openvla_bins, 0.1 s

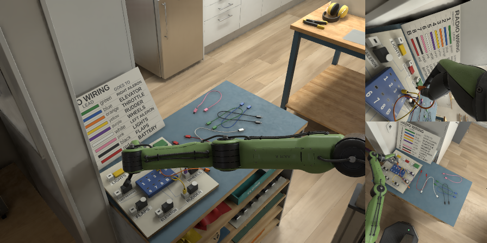R -128 133 1260, 52 26 81, -68 -46 58, 0, tips 16 38 124, 16 57 125, 6 45 63, -10 43 56. Base. Camera 1941, -4 -75 -66

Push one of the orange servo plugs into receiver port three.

128 134 133 128 128 128 0 128 128 128 128 128 128 128 128 128 128 128 128 128 128 128
